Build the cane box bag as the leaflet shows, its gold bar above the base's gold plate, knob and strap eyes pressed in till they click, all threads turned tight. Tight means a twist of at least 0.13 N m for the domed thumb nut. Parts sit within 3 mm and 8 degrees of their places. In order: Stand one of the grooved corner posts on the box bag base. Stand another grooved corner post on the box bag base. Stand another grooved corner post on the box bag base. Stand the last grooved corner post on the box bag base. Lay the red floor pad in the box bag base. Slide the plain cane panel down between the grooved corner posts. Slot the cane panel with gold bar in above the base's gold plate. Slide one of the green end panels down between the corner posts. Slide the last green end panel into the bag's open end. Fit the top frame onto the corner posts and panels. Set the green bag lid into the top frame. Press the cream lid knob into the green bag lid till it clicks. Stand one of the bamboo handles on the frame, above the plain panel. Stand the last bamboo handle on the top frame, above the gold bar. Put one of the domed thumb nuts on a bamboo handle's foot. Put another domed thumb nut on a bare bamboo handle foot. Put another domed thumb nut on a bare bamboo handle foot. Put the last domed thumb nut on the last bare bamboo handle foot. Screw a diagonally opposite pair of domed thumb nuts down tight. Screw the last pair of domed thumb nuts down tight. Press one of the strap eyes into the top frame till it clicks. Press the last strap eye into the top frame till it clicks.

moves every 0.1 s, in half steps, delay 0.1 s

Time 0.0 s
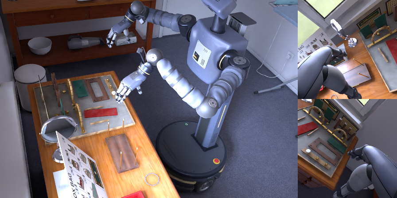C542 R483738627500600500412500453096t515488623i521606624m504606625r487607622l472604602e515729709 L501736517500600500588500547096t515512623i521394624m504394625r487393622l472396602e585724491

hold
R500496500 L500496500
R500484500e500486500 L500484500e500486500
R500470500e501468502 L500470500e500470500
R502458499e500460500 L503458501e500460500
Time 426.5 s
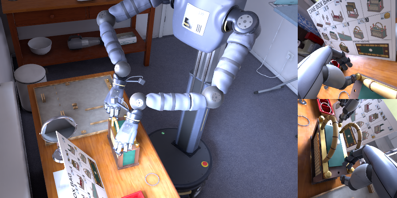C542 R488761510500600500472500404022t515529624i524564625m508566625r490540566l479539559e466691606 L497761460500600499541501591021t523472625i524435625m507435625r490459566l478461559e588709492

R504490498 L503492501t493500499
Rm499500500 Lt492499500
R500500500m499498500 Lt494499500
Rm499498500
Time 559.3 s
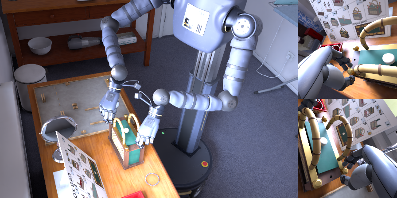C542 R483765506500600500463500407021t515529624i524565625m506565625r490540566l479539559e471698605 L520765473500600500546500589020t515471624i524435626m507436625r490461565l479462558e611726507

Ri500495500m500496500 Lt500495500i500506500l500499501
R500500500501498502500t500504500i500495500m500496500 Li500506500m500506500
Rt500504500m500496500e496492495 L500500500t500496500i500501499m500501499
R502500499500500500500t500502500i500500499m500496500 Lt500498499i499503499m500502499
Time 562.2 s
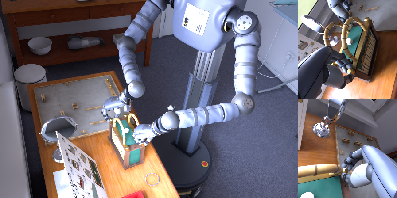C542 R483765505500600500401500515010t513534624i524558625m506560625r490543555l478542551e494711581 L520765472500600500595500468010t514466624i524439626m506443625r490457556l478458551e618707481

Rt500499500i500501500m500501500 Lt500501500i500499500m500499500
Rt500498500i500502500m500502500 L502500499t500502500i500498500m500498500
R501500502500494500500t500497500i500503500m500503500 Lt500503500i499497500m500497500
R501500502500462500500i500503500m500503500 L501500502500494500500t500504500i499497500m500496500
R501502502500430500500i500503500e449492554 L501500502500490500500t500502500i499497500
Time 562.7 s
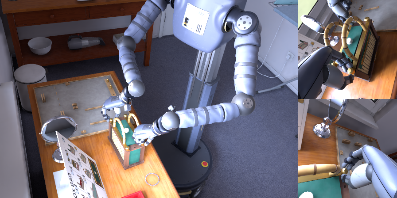C542 R483765505500600500400500503017t513530624i524561625m506563625r490543555l478542551e492711584 L520765472500600500595500469017t514469624i524435626m506439625r490457556l478458551e618707481

R501502502500416500500t501499500i500503500r500499502l500499501 L499500503500488500500
R499500503499412498500t502499500m500501500r500498506l501498506 L498500501500486500500i500499500
R501500502499410498500r500498504l501499504e442470562 L498500501500486500500
R500500500500410500500t501499500r500499506l500499502 L500500500500486500500i501499500
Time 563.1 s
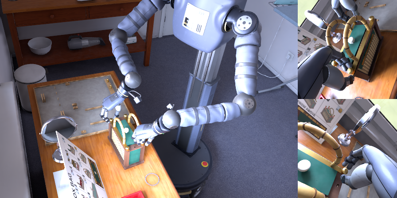C542 R483765506500600500418500442020t514529624i524564625m506564625r490541560l478540555e480706597 L520765472500600500598500479019t514470624i523435626m506437625r490457556l478458551e620708482

R500500500499410498500r500499505l501499503
R500498500499416498500r500499505 Li501498500
R498498501497448499500r500500502
R497498499497482499500r500500501l500500502
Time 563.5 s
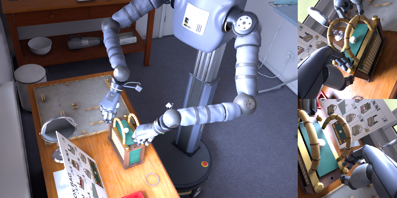C542 R482765506499600500461500408021t515529624i524564625m506565625r490540566l479539558e471699605 L520765472500600500598500482019t514470624i524434626m506437625r490457556l478458551e620708482

Li500498501
hold
hold
hold
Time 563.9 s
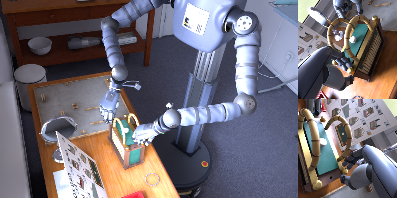C542 R483765506500600500462499407021t515529624i524564625m506565625r490540566l479539559e471699605 L520765472500600500598500482019t514470624i524434626m506437625r490457556l478458551e620708482

R499502503 Li500498500
R501504502502500499500
hold
Li500497501
hold
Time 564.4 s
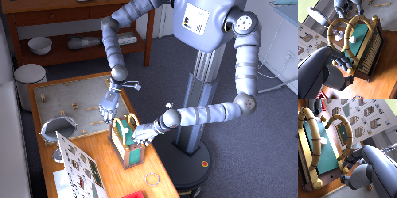C542 R483765506500600500462500407021t515529624i524564625m506565625r490540566l479539559e471699605 L520765472500600500598500482019t514470624i524434626m506437625r490457556l478458551e620708482

hold
R498498501500496500500 L499500503498498501500
L498500505498496501500
R498500501500498500500 L498502505500496500500
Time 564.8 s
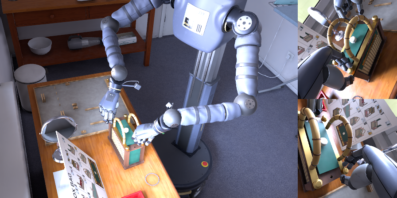C542 R482765506500600500464500407021t515529624i524564625m506565625r490540566l479539559e471698605 L520765473500600500599500484019t514470624i523435626m506437625r490457556l478458551e621708482

L499502503i500496500
hold
hold
R500500500t500505500i500496500m500496500 Lt501497500i501503500m500503500r500502510l501502509
Ri500495500m500495500 Lt501496500i501505500m500504500
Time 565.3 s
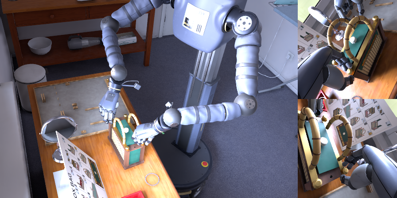C542 R482765506500600500464500407020t515529624i524564625m506565625r490540566l479539559e471698605 L520765473500600500599500485018t514470624i523435625m506437625r490458556l478459551e621708482

Rt500505500i500495500m500495500 Li501505500m500504501
Rt500501500i500495500m500495500 Lt500501500i500506499m500499500
Rt500501500i500499500m500499500 Lt500502500i500506500m500499500
Rt501511496i499496498m500495497r500500499l500501499 Lt501497499i499502499m500503499
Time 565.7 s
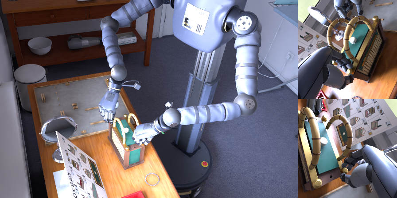C542 R482765506500600500464500407012t515532625i524559626m506560626r490540566l479539559e471698605 L520765473500600500599500484013t515468624i524440626m506439625r490459566l479461560e621708482

Rt502521492i498492496m499491495r500500497l501501498 Lt501488497i498505498m500507498r500500498l500500498
Rt503526489i498488495m499488494l501501497 Lr500500497
Rt502524490r500500497 Lt501487496i499507497m499507497r500500497l501500497
Rr500500497l500500498 Lt502485495i499508497m499508496r500500497
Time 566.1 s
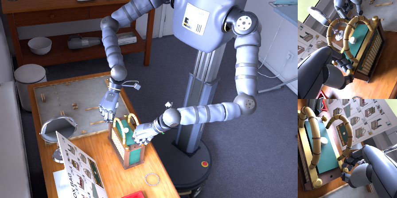C542 R482766506500600500464500407008t516535624i524559625m506559625r490540563l479540557e471698605 L520765473500600500599500484010t515466624i523441625m507441625r490459564l479461558e621708482

Ri497489496r500500497l500500498 Lt502484495m499509496r500500497l501500497
Rr500500497l500500498 Lr500500497
Lr500500497l500500498
Rt501523491r500501497l500501498 Lr500499497l500500498
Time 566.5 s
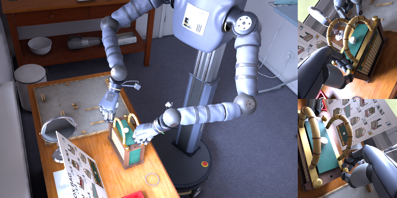C542 R482766506500600500464500407009t516535624i524559625m506559625r490540560l479540554e471698605 L520765473500600500599500484009t515465624i524442625m506441625r490459560l479460555e621708482

hold
Lr500499498l500499498
R501496497r500501498l500501498
hold
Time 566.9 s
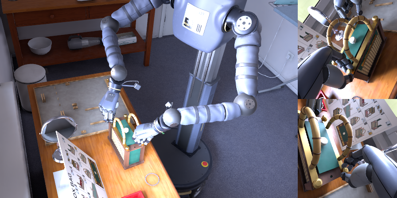C542 R482765506500600500464500407009t516535624i524559625m506559625r490541557l478541552e471698605 L520765473500600500599500484009t515465624i524442625m506441625r490458557l479460552e621708482

Lr499499499l500499499
Rr500502499
hold
R503496501498512501500e501502497 L500498500500502500500
R503498501498538501500 L500498500500504500500
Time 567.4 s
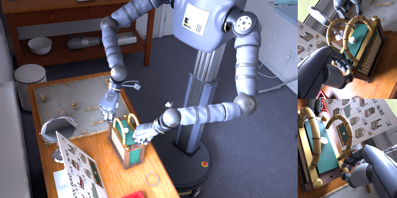C542 R482765506500600500461500408008t515536624i524559625m506559625r490543555l478542551e471699605 L520765473500600500599500484009t515465624i524442625m506442625r490458556l478459551e621708482

R502498499500556500500 L500498500500506500500
R502496499500562500500 L501498502500506500500
R500496500500564500500e532526467 L501500502500506500500
R501498502500562500500 L501500502500506500500t500485494r500499499
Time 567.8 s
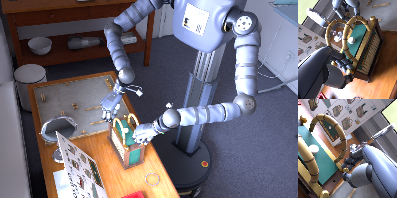C542 R483765505500600499425500434007t510536623i524557624m506560625r490543555l478542551e478705600 L520765473500600500598500479008t515465624i524442625m506442625r490458556l478459551e620708482

R500496500503562501500 L501498502500508500500
R501498502503564501500t509522492m500487494 L501498502500508500500
R501496502500548500500t511522492i498492497
R501496502500522500500 L503498501500502500500
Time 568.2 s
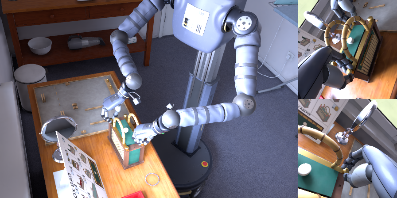C542 R483765505500600499404500471006t508536623i524555624m507560625r490543555l478542551e486710592 L520766473500600500597500475008t515465623i524442625m506442625r490457556l478459551e619708482

Rt513523491i498493497m498486493 L501498502
Lt500484495m500510496
hold
Lt500483494i498508497
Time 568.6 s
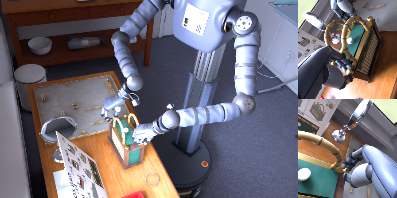C542 R483766506500600500404500473006t509536623i524555624m505559625r490543555l478542551e486710591 L520765473500600500597500474008t515465624i524442625m506442625r490457556l478459551e619708482

Rt513523491 Lt500482493m500510495
R500496500500502500500 L503498503
Lt500481493i498509497m500511495
Rt514523490i497492496m501487494
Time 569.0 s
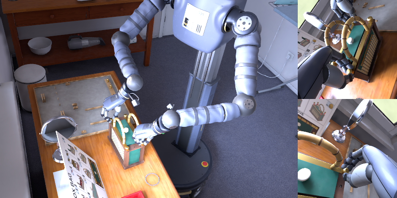C542 R483766505500600500404500473006t510536624i524556624m505559625r490543555l478542551e486710591 L520765473500600500597500474008t515465624i524442625m506442625r490457556l478459551e619708482

R501496502
Lt500480492m499511494
Rt508518493i498493497m499490495 Li498510496m499512494
Rt502506498i499497499m499496498 Lt500479491
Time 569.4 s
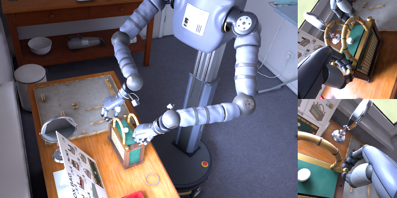C542 R483765506500600500404500473008t513535624i523557624m506560625r490543555l478542551e486710591 L520766473500600500597500474008t515465624i524442625m506442625r490457556l478459551e620708482

Rt499499500i500501500m500501500
Rt500498500i500502500m500502500 Lt501478491
R501496502500494500500t500498500i500503500m500503500 Lm500513494
R501498502500466500500t500497500i500503500m500504500e473484523
R501500502500434500500i500503500
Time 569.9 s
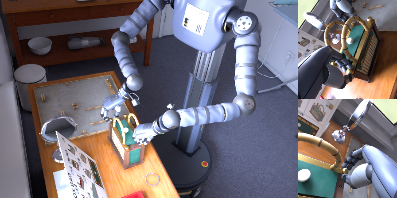C542 R483765505500600500405500469015t512532624i524560624m506563625r490543555l478542551e484709593 L520766473500600500597500474008t515465624i524442625m506442625r490457556l478459551e619708482

R499500503500420500500i500501500m500501500
R502500504500416500500t502498500i500501500r500498504l500498504
R501500502500416500500i500502501l500499503e452458540
R503500501499422498500t502499500r500498507l501498505
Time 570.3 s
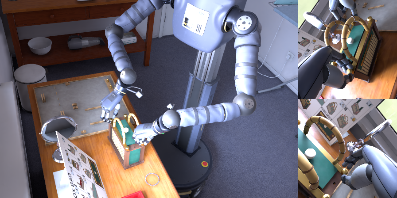C542 R483765506499600500439500421019t513529624i524562624m506565625r490542558l478540553e474702603 L520766473500600500597500474008t515465624i524442625m506442625r490457556l478459551e620708482

R501498502499450498500r500500504l501499503
Ri500501500r500500502
Rr500500502l500500502
hold
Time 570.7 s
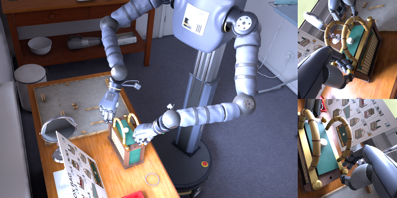C542 R483765506500600500465500406021t514529624i524564625m506565625r490541563l479539557e471698605 L520766473500600500597500474008t515465624i524442625m506442625r490457556l478459551e620708482

Rr500500502l500500502
Rr500500502l500500502
R501502502
Rr500499501
hold
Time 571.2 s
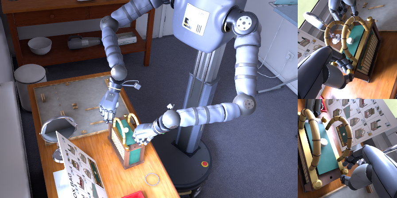C542 R483765506500600500464500407021t514529624i524565625m506565625r490541566l478539559e471698605 L520766473500600500597500474008t515465624i524442625m506442625r490457556l478459551e620708482

R501500502
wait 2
Rt501504500i500495500m500495500
hold
Ri500495500m500495500
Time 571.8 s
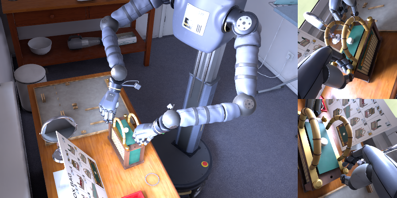C542 R483765506500600500464500407015t515532624i524561625m506561626r490540566l478539559e471698605 L520766473500600500597500474008t515465624i524442625m506442625r490457556l478459551e620708482

Rt500503501i500495500m500494500
Rt500503500i500495500m500499499
Rt500501500i500499500m500498499
Rt501511496i499495498m500493497r500500499l501500499
Rt502520492i498491496m499488495r500500497l501500497
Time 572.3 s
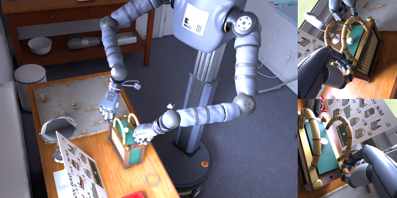C542 R483765506500600500464500407010t515533624i524558626m506560626r490540566l478539559e471698605 L520766473500600500597500474008t515465624i524442625m506442625r490457556l478459551e620708482

hold
Rt502520493i498490497m499488495r500500497l501500497
Ri498491497r500500497
Rl500500498 Lt500478491i498509497m499513493
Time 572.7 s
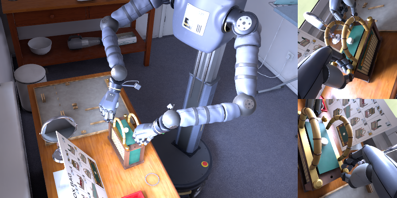C542 R483765506500600500465500406008t515535624i524556625m505558626r491540562l479539556e471698605 L520766473500600500597500474008t515465624i524442625m506442625r490457556l478459551e620708482

Rr500500497l500500498
hold
Rr499501497l500501498
R500498500
R500496500
Rr500501499l500501499
hold
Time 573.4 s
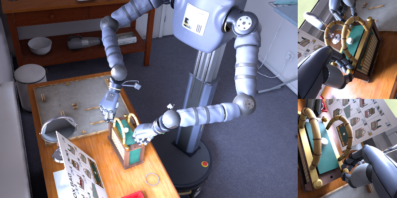C542 R483765506500600500465500406008t515535624i524556625m505558626r490541557l478541552e471698605 L520766473500600500597500474008t514465624i524442625m506442625r490457556l478459551e620708482

hold
R501498502500526500500i498491496r500501499l500501499
R499498503500552500500
R501496502500562500500t504522491i497490495m500487493r500501499e529528477
R501496502501562502500t506525489i497489495m500485492r500501499
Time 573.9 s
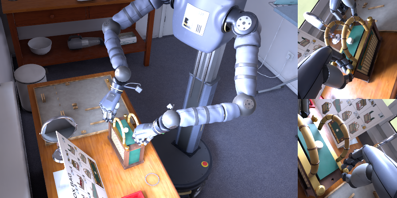C542 R483765506501600500438500421008t512535624i524556625m506559626r490542556l478542551e475703603 L520765473500600500597500474008t514464623i524442625m506441625r490457556l478459551e619708482

R498498501501562502500t507528488i497488495m500483491
R498498501500562500500m499482491 Lm500514492
R499496503500564500500i498491497m498481491
R499496503501560502500t509528487i498493497m497481490e534514457
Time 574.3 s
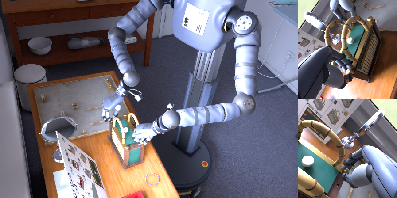C542 R483765506500600499409500458006t510535624i523552624m508561626r490543556l478542551e483709595 L520765473499600500597501474008t514464623i524441625m507441625r490457556l478459551e619708482

R499496503501536502500
Rt512529487m497480490
R499496503502502499500
hold
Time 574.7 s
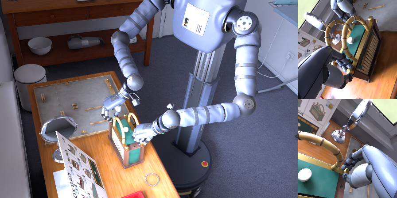C542 R483765506500600500404500473007t511535624i523554624m508560626r490543556l478542551e486710591 L520765473499600500597501474008t514464623i524441625m507441625r490457556l478459551e619708482

R500496500t511527489m498482491
Rt505514496i499495498m498491496
Rt499500500i500499500m499500500
Rt499499500i500501500m498502500
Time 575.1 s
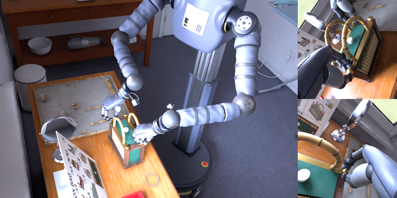C542 R483765506500600500404500473010t511533624i524555625m508560626r490543556l478542551e486709591 L520766473500600500597500474008t514464623i524441625m507441625r490457556l478459551e619708482

R501498502t500498499i500503500m500503500
R501500502500478500500t501498499i500504499m500504499
R501502502500444500500t502497500i500507500m500504500r500499502l500499502
R501502502500424500500t503497501m499502500r500499503
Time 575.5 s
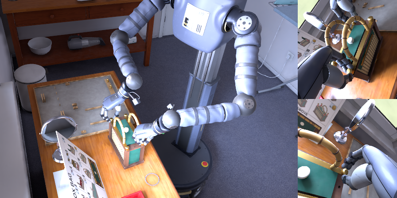C542 R482765506500600500411500455018t512529624i524560624m508565626r490542556l478542551e482708595 L520766473500600500597500474008t514464623i524441625m507441625r490457556l478459551e619708482

R501500502499418498500t503499501i500504501r500498507l501498506e450466550
R503498501499416498500l501499503
R503500501499416498500i500501501l501498503
R501500502497438499500i500501500r500500503l501499503 Lt502479491m499515492
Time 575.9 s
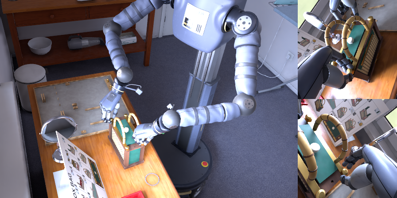C542 R483765506500600501453501412022t514528625i524564625m507565626r490540563l479540556e473700604 L520766473500600500597500474008t514464623i524441625m507441625r490457556l478459551e620708482

R498498501497472499500
R503498501500492500500r500500502l500500502
hold
Rl500500501
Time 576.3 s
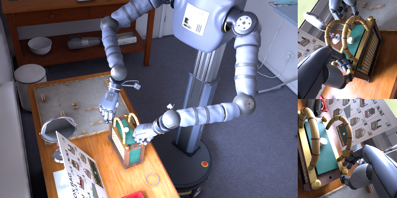C542 R482765506500600500465500406022t514528625i524565625m507565626r490540565l479539559e471698605 L520766473500600500597500474008t515464623i524441625m508441625r490457556l478459551e620708482

Rr500500501
hold
R502500504
R502500506500502500500
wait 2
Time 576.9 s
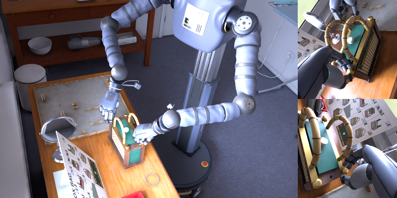C542 R483765507500600500464500407022t514528625i524565625m507565626r490540566l479539560e471699606 L520766473500600500597500474008t515464623i524441625m508441625r490457556l478459551e620708482

Rt501502499m499498499
Rt501506499i500496500m499494499
Rt500505500
Ri500495500m500495500
Rt500498500i500495500m500496500
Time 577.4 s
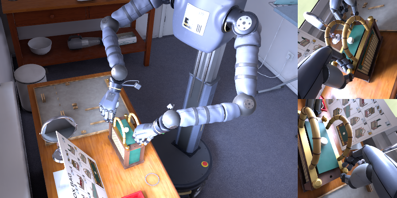C542 R483765507500600500464500407013t515533625i524561625m506560625r490540566l479539560e471699606 L520766473500600500597500474008t515464623i524441625m508441625r490457556l478459551e620708482

Ri500495500m500501500
Rt500503500i499500500m500499500
Rt501513497i499496498m500495498r500500498l500500499
Rt502520494i498492497m500491496r500500497l501500497
hold
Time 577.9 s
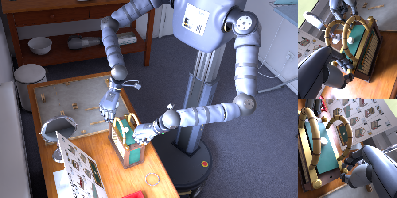C542 R483765507500600500464500407010t515534624i524559625m506559625r490540565l479539559e471699606 L520766473500600500597500474008t515464623i524441625m508441625r490457556l478459551e620708482

Ri498491497m499491496r500500497l501500497
Rr500500497
Rl500500498
Rr500500497l500500498
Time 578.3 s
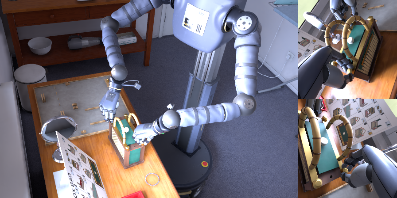C542 R483765507500600500464500407008t515535624i523558625m505558625r491540561l479539555e471699606 L520766473500600500597500474008t515464623i524441625m508441625r490457556l478459551e620708482

R501498502500516500500e504504494
R501500502500542500500t501517494r499500497l500501498
R500500500500558500500
R501500502500562500500
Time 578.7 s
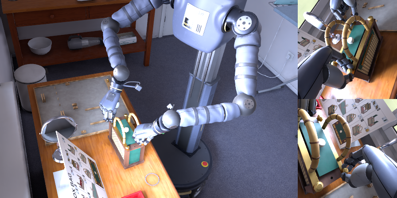C542 R483765507500600500446500416008t513535624i523557625m505558625r490540558l479540553e475703604 L520766473500600500597500474008t515464623i524441625m508441625r490457556l478459551e620708482

R501500502500564500500t505519493m500490495r500501499l500501499e533526466 Lt502478491i498509497
R499500503500564500500t508522492i498491496m500487494
R499500503501562502500t510524491i498490496m500485493r500501499l500501499
R502498499503562501500m500487494r500501499l500501499
